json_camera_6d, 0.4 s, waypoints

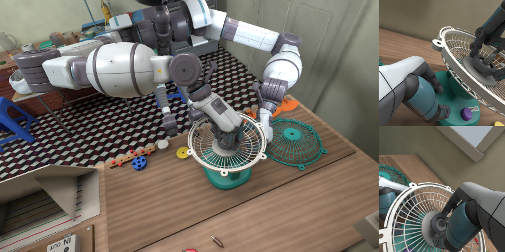R 114 44 596, 13 66 74, 66 49 -56, 27, tips 21 26 153, 22 92 155, 9 54 81. L 186 80 706, -70 60 39, -35 -76 55, 18, tips 21 -31 153, 22 -85 155, 9 -54 93. Base. Camera 1454, -13 -67 -73
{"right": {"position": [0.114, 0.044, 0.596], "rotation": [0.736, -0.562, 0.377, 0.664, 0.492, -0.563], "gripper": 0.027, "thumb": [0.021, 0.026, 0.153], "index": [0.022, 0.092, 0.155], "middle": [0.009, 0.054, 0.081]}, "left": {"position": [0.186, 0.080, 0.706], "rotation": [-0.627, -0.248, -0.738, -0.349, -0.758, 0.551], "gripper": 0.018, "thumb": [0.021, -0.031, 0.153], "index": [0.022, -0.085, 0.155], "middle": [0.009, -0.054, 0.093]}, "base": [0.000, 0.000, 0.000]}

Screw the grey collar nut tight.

{"right": {"position": [0.115, 0.045, 0.595], "rotation": [0.989, -0.040, -0.139, -0.064, 0.743, -0.666], "gripper": 0.013, "thumb": [0.023, 0.036, 0.151], "index": [0.024, 0.078, 0.153], "middle": [0.009, 0.056, 0.079]}, "left": {"position": [0.189, 0.090, 0.714], "rotation": [-0.629, -0.221, -0.746, -0.358, -0.769, 0.530], "gripper": 0.028, "thumb": [0.021, -0.031, 0.153], "index": [0.015, -0.104, 0.155], "middle": [0.009, -0.054, 0.093]}, "base": [0.000, 0.000, 0.000]}
